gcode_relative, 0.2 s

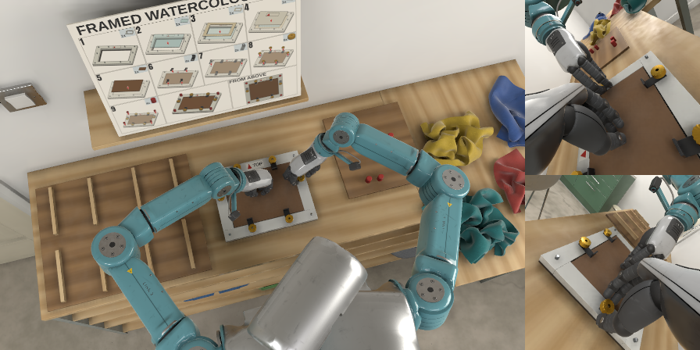R 514 -110 855, 0 0 -100, -12 99 0, 25, tips 15 27 124, 24 67 125, 6 67 125. L 503 19 852, 0 0 -100, -26 97 0, 6, tips 15 -36 124, 23 -57 125, 6 -57 125. Base. Camera 65 119 2159, 35 -9 -93, -25 -97 0

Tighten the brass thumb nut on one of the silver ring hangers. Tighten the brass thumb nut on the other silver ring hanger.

T1 G91 G1 X0.1 Y0.1 Z5.5 A0.0 B0.0 C0.0 S25.0
T1 M100 (index) 0.1 -1.1 0.2
T2 G91 G1 X-0.2 Y-0.1 Z1.2 A0.0 B0.0 C0.0 S7.3
